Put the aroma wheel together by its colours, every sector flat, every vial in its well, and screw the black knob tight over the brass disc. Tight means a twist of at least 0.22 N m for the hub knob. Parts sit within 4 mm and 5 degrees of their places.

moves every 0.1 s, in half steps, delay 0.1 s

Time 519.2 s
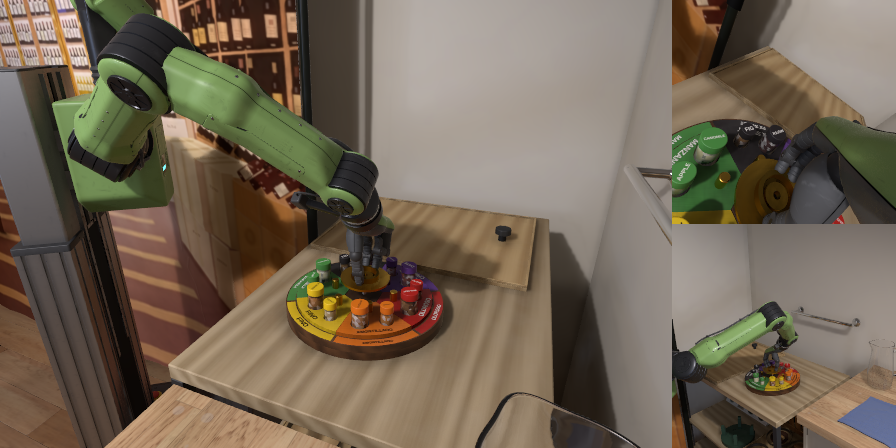C522 R508589412500600502542498591041t515519624i524575625m506574625r490543555e441501382

R498502500500502500500
R500498502
hold
hold
R500500500t504535488
R500504500
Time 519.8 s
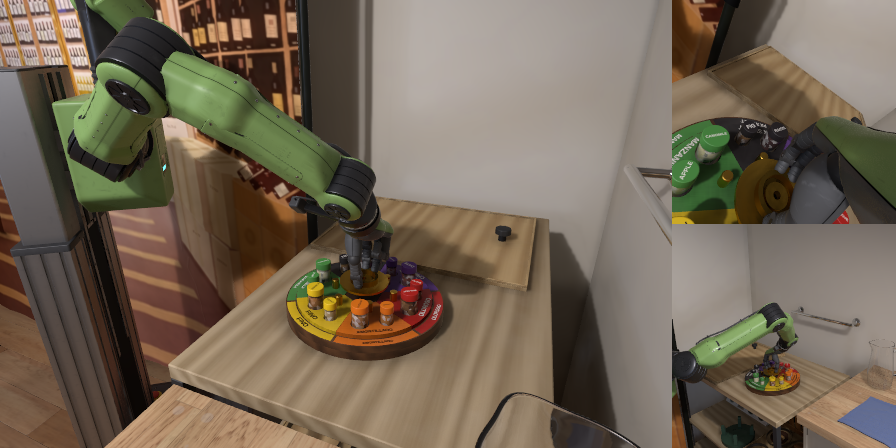C522 R508590412500600503543497590041t515519624i524575625m506574625r490543555e441502381

R500508500498500498500
R500510500498502498500
R498510502
R498510502498502498500
R500510502
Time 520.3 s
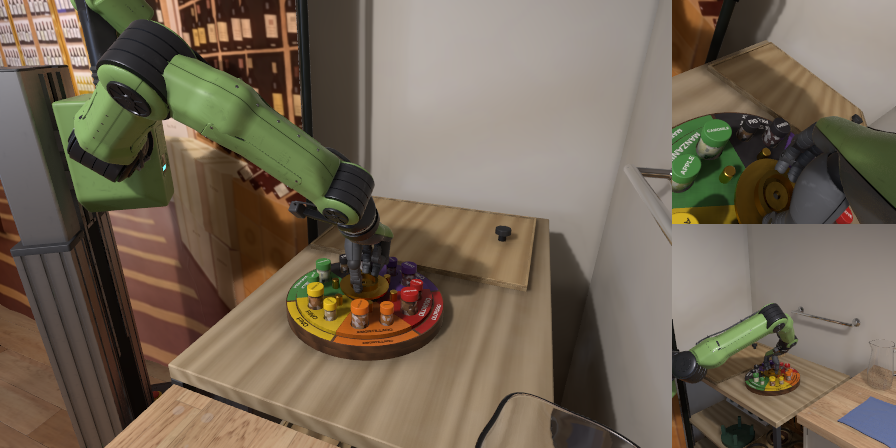C522 R508592412501600502544498590041t515519624i524575625m506574625r490543555e441503381

R498510502498502498500
R500510502498502500500
R500508500498502500500
R500504500
hold
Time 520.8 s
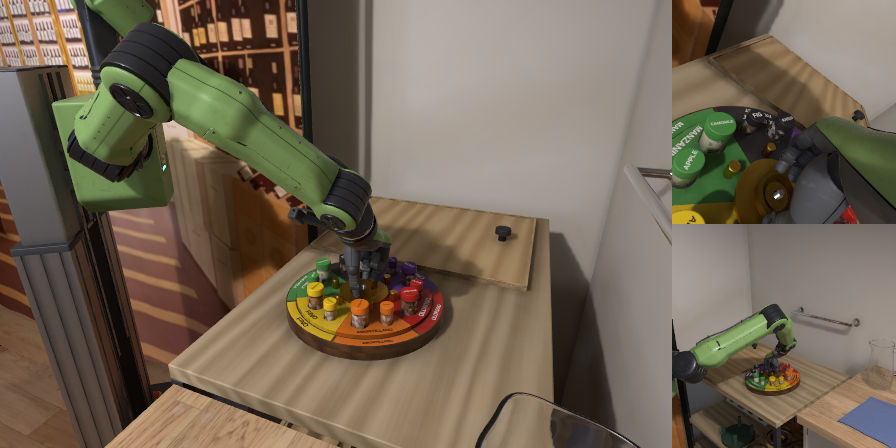C522 R508596412502600500545500589041t515519624i524575625m506574625r490543555e442504381

hold
R500498502500502500500
hold
R500500502t502520496i498489498m500490497
R500498500t500502500i500499500m500499500
R500496500t500499500i500501500m500501500
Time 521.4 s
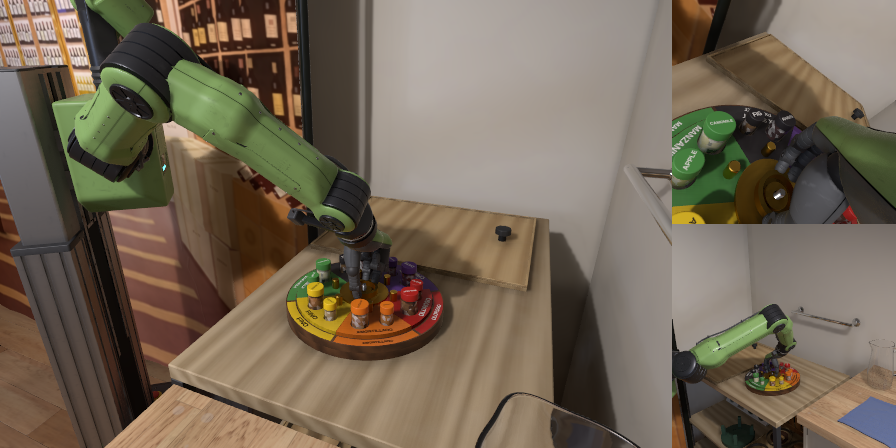C522 R508596412502600500546499589042t515518624i524575625m506575625r490543555e442504381

R500494500502498500500t500498500i500503500m500503500
R500490500t500498500i500504500m500503500
R500484500502498502500t500494500i500505500m500505500r500499502
R500478500504498503500t500496500i500503500m500503500r500498506
R500474500504498503500t500499500i499500500r500497507
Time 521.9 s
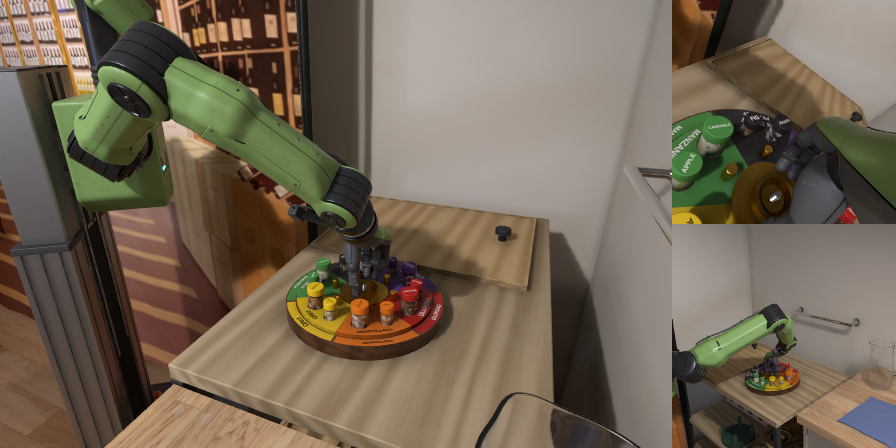C522 R508593412501600501545498589053t515512624i524581625m506580626r490542557e441503381

R500478500504498501500r500498506
R500486500r500500505
Rr500500503
hold
Rr500500501
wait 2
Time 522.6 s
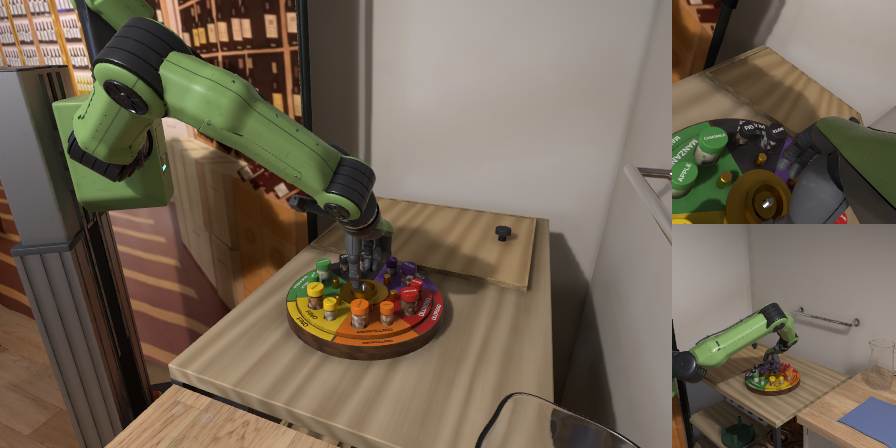C522 R508590412500600504544497590053t515513624i523580625m506580626r490540566e440502381

R500500500
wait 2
R500500500i500501500
Rt500495501i499507501m499492497
Rt500486501i496516501m498476483
Rt500480499i495520499m499468465
Rt500482498i494517497m501477459
Rt500489498i495509498m501488473
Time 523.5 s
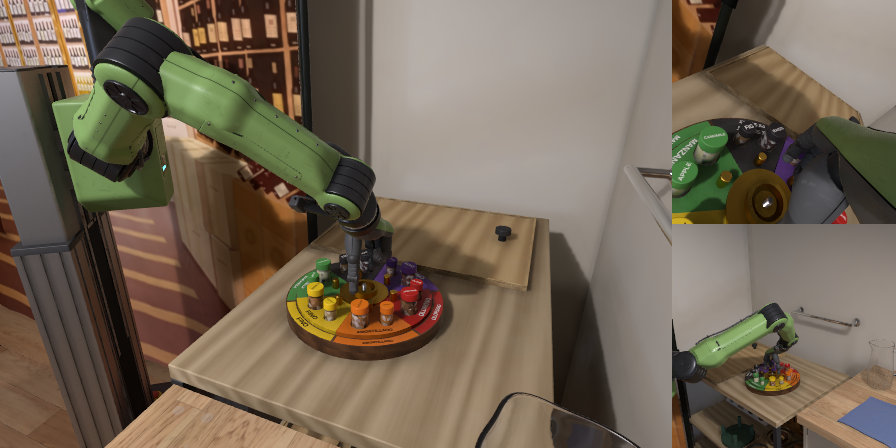C522 R508590412500600504544497590064t515496625i519600626m505550598r490540566e440502381

Rt500495499m501496489
Rm500498493
Rm500500495
hold
hold
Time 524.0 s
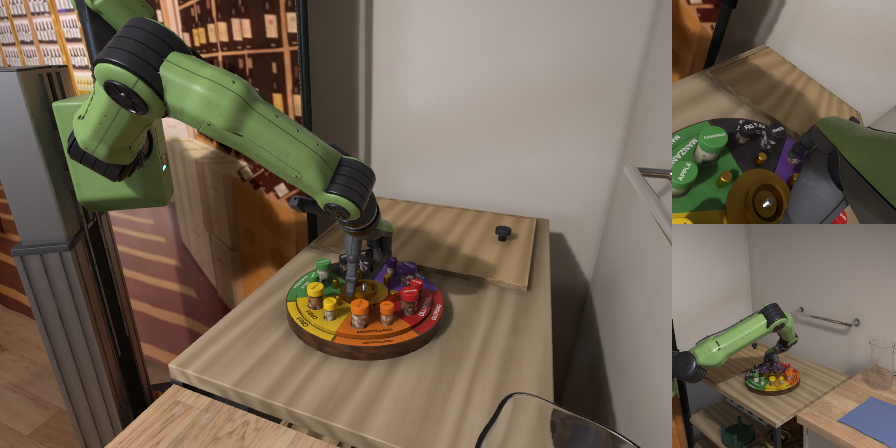C522 R508590412500600504544497590072t515488623i515605624m506544575r490540566e440502381

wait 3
R505496495503502492500t500507501i500493502
R513490488506504483500t500516501i500482502
R519486479507508475500t500515501
R525484474508510469500t500512500i500489500
R527482472507512465500t500512500i500490500
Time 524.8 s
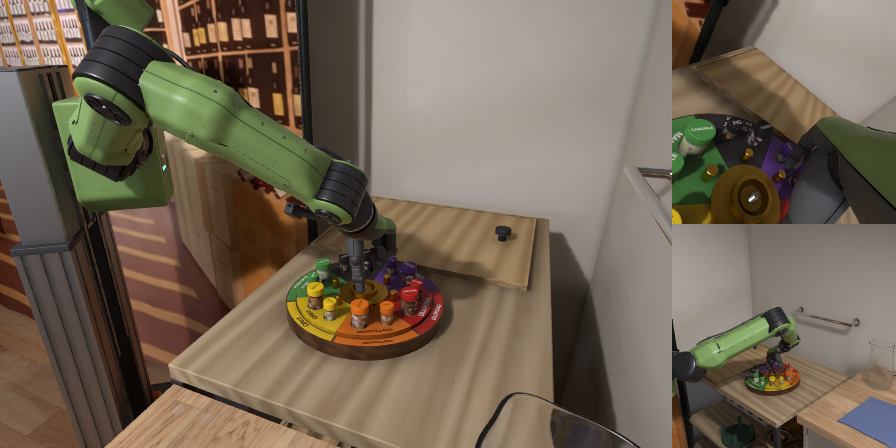C522 R511588409513599507547487588048t515503624i515588626m506544575r490540566e436505376

R529482472507512465500t500506500i500496500m500500499r500500499
R528484470505514465500r500499500
R528486470505516465500t500501500i500499500r500499500
R528488468506518467500t500506500i501493500m500500499r500500499
R526488466506520469500t500499500i500499500m500500501r500501500
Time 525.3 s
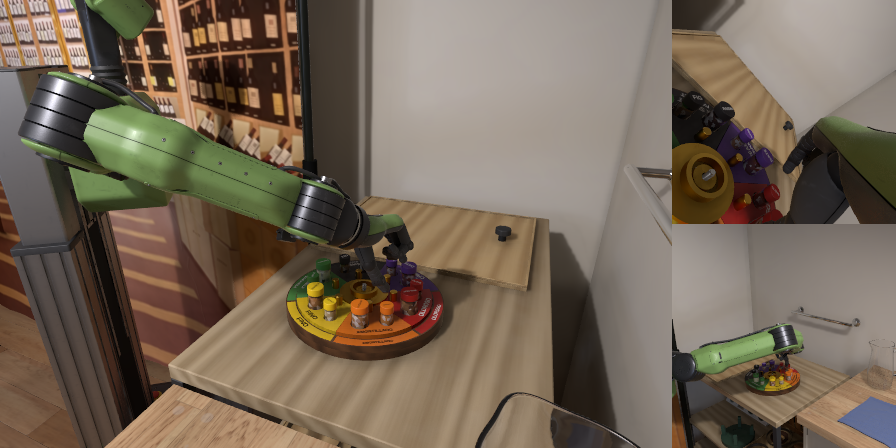C522 R520583401544589509550467580036t515512624i515582626m506544574r490539566e425515366

R525492464504522469500t500505499i500495499m501500500r500501500
R525492464504524469500t499500500i499501500m500500501r500500501
R525496462504526471500
R525496460504528473500i500502500
R525498458503530475500
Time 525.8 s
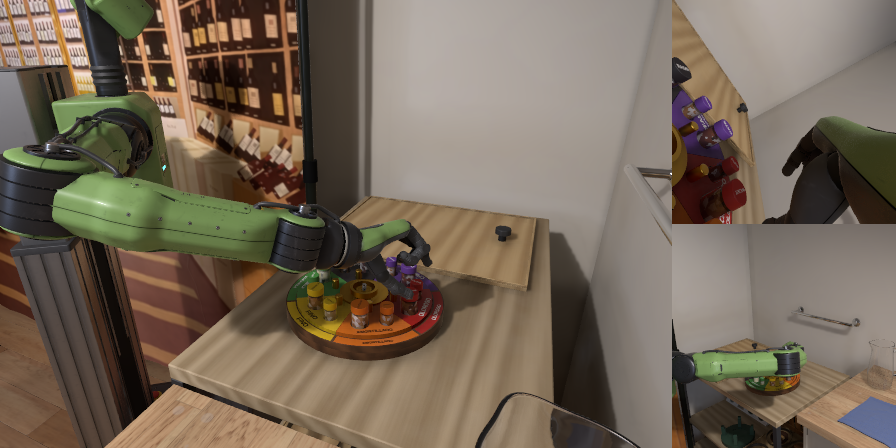C522 R527580392567574501555450567032t515514624i515579626m506544574r490540566e416533359

R525498458503532477500
R525500458501532480500
R525500458502534482500
R524502456502536486500
R524502456502536488500
